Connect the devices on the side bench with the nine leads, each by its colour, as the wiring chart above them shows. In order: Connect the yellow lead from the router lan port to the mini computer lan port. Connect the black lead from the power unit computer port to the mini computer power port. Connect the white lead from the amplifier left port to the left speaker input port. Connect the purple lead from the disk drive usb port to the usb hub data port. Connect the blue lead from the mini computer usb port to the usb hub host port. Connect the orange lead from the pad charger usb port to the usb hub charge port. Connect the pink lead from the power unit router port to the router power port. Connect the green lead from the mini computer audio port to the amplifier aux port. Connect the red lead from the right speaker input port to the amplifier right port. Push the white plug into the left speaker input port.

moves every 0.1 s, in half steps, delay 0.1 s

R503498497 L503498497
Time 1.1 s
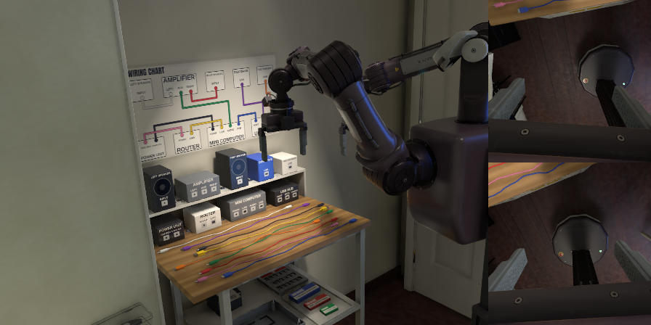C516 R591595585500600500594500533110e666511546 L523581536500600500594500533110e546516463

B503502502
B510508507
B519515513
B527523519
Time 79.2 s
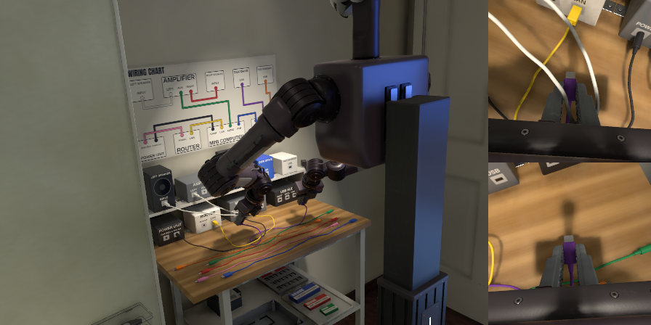C516 R548661646481581556594500533015e647599609 L482667616455582535561500579015e477587520

L481540514
L487534508500502500500
L496530502
L500522500
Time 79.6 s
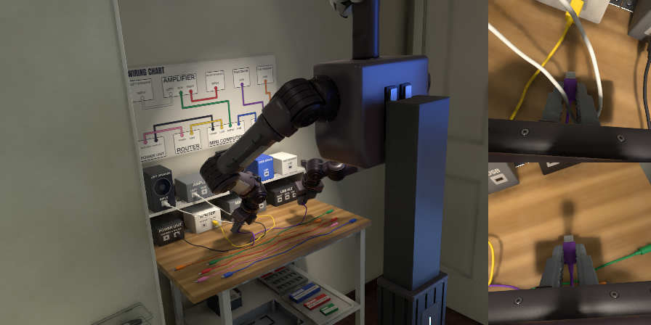C516 R548661646481581556594500533015e647599609 L478676619456583536563500578015e478586524

L501512498
hold
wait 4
L500500500
hold
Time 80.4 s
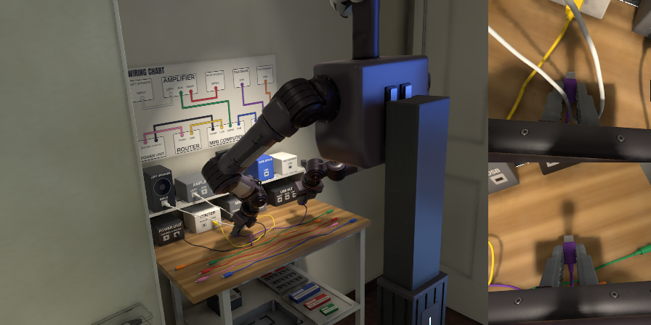C516 R548661646481581556594500533015e647599609 L478678619456583536563500578015e479587526

hold
hold
L501498498500500500510
hold
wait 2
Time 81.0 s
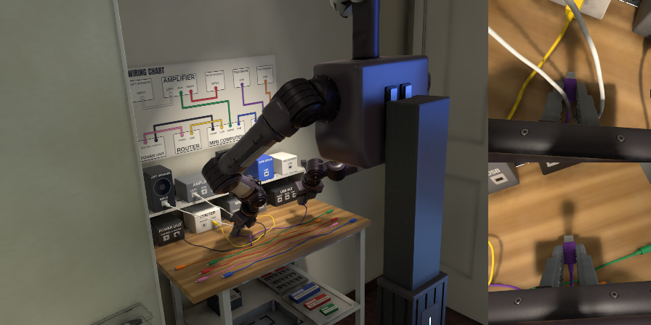C516 R548661646481581556594500533015e647599609 L478679619456583536563500578015e479587526

hold
hold
L503486495
L507466490
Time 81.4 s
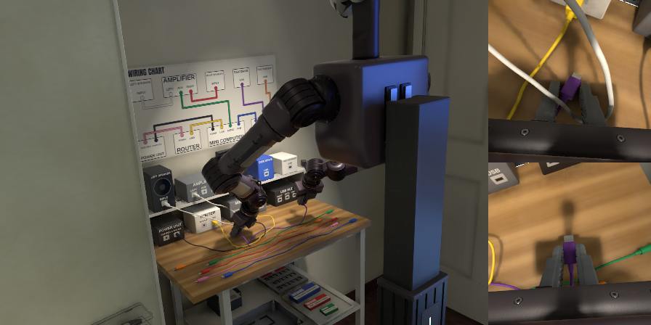C516 R548661646481581556594500533015e647599609 L478678619456583536563500578025e479587526

L503450478498500499500
L493444459498500496500e476484460
L485446447496500495500e475482452
L479446438493500493500e480486448
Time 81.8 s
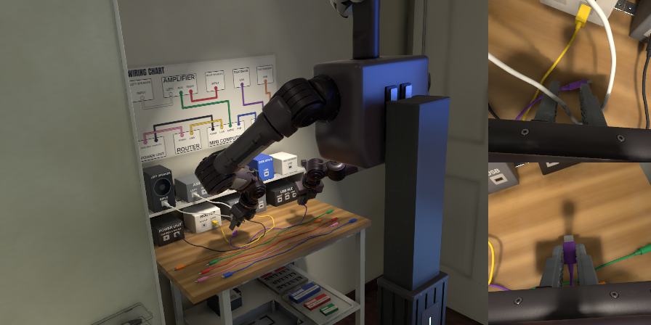C516 R548661646481581556594500533015e647599609 L477668612458584535563499578025e475585519

L479448435493498493500e482484447
L477448434493498493500
L477448434493500493500
L479448435491500492500
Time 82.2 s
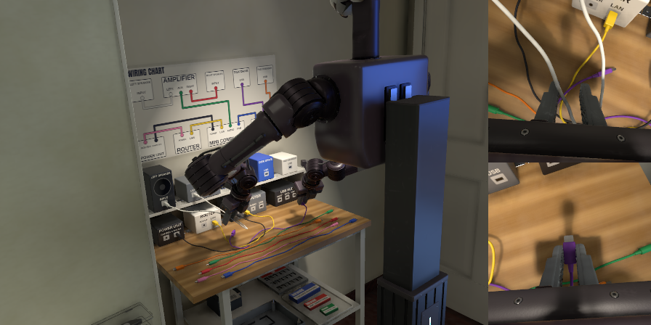C516 R548661646481581556594500533015e647599609 L472656598463588530563500578025e471580506

L484460448493498493500
L492482476
hold
hold
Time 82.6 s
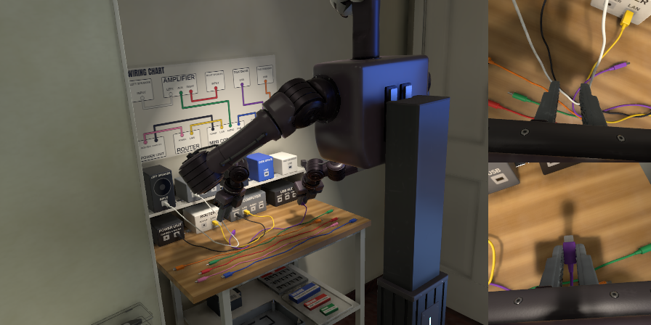C516 R547661646481581556594500533015e647599609 L470649590466590527562500578025e468576499

hold
hold
L502496497
hold
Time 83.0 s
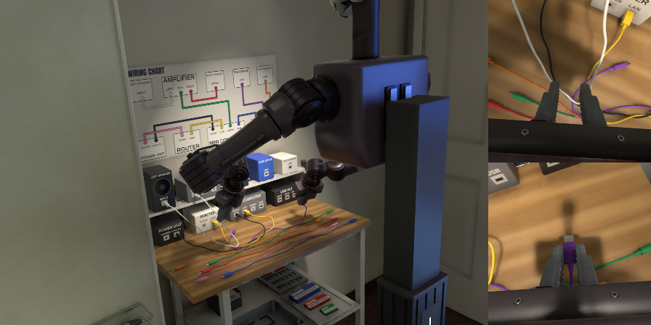C516 R547661646481581556594500533015e647599609 L470649590466590527562500578025e468576499

L503500507502512501500
L505502521502526504500
L508500527502534504500
L508500527503536502500
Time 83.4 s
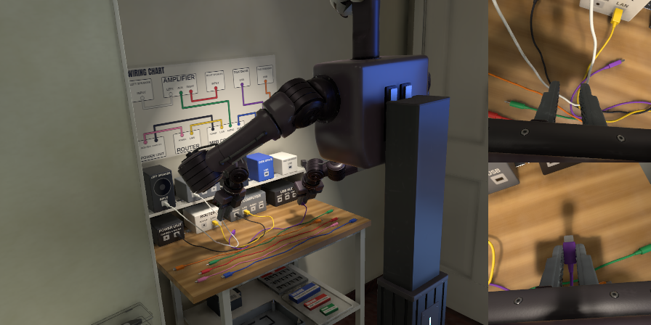C516 R548661646481581556594500533015e647599609 L470650593469589532572500569025e468575498

L508500527505534503500
L509502526505534503500
L511502527504536501500
L511502527504536501500e494490506
